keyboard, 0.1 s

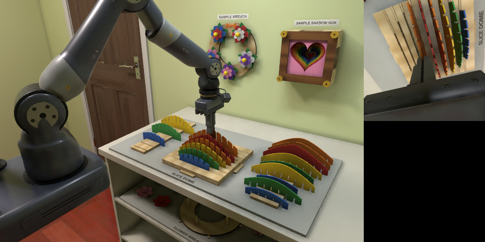R 85 399 872, 3 100 -2, -64 0 -77, 2. Base. Camera 518, -2 38 92, 100 5 0

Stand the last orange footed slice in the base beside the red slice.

> f2 x2
